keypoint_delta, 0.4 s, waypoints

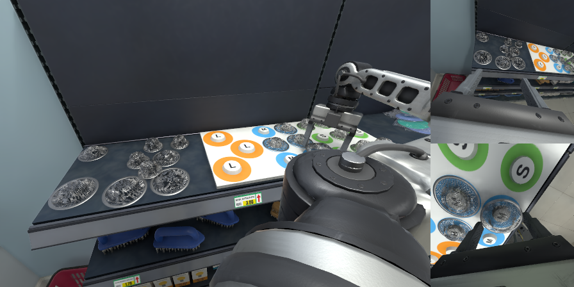R 325 306 447, -12 98 -12, 74 1 -67, 87. L -280 126 93, 7 57 82, 99 -12 0, 83. Base. Head -58 33. Camera 1373, 0 54 84, 100 0 0

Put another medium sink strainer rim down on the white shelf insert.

R499520500504501495494501504 L500500500 B500500500
